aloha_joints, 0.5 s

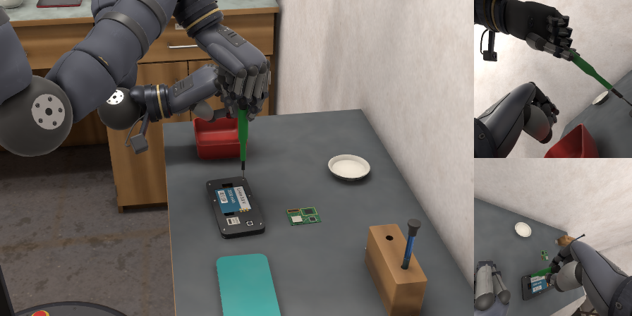R joints 26 8 -59 104 -14 -108 71, 458 -39 1020, -1 -12 -99, 93 -38 4, 3, tips 15 34 124, 16 59 125, 6 45 63, -10 43 56, -22 42 50. L joints 19 18 -87 81 -76 -91 106, 460 76 962, 84 25 -49, -51 3 -86, 0, tips 21 -44 80, 18 -48 125, 6 -43 74, -10 -40 67, -22 -39 60. Torso joints 920. Base. Camera 509 -868 1489, -6 83 -56, 100 7 -1
[0.326, 0.322, -1.515, 1.409, -1.322, -1.587, 1.858, 0.00, 0.021, -0.044, 0.080, 0.018, -0.048, 0.125, 0.006, -0.043, 0.074, -0.010, -0.040, 0.067, -0.022, -0.039, 0.060, 0.452, 0.147, -1.027, 1.811, -0.244, -1.882, 1.240, 0.03, 0.015, 0.034, 0.124, 0.016, 0.059, 0.125, 0.006, 0.045, 0.063, -0.010, 0.043, 0.056, -0.022, 0.042, 0.050, 0.920, 0.000, 0.000, 0.000]

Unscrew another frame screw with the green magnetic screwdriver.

[0.326, 0.322, -1.515, 1.409, -1.322, -1.587, 1.858, 0.00, 0.021, -0.044, 0.080, 0.017, -0.048, 0.124, 0.006, -0.043, 0.075, -0.010, -0.040, 0.067, -0.022, -0.039, 0.060, 0.453, 0.145, -1.026, 1.816, -0.245, -1.890, 1.237, 0.00, 0.017, 0.052, 0.118, 0.019, 0.041, 0.118, 0.006, 0.045, 0.063, -0.011, 0.042, 0.056, -0.022, 0.042, 0.050, 0.920, 0.000, 0.000, 0.000]
